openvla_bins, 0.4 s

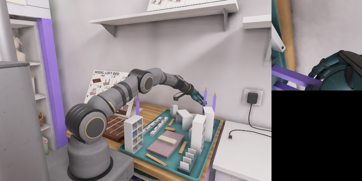R 392 78 947, 63 74 -22, 54 -22 81, 12, tips 12 27 104, 20 51 105, 6 51 105. Base. Camera 438, -2 -97 -26

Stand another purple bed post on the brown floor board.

128 124 127 128 128 128 28 128 128 128 128 128 128 128 128 128 128 128 128
